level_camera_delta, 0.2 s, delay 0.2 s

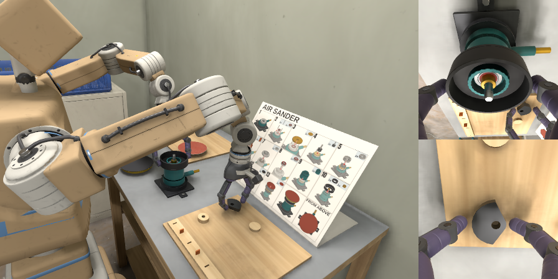R 103 494 646, 0 100 0, -84 0 -55, 49, tips 0 -33 146, 0 32 146. L -96 418 766, 19 94 -28, 83 0 56, 93, tips 0 56 146, 0 -53 146. Base. Camera 524, 2 41 91, 100 -5 0

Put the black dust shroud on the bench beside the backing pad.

R501492500500498500499t500500500i500500500 L500500500500500500481t500483500i500525499 B500500500
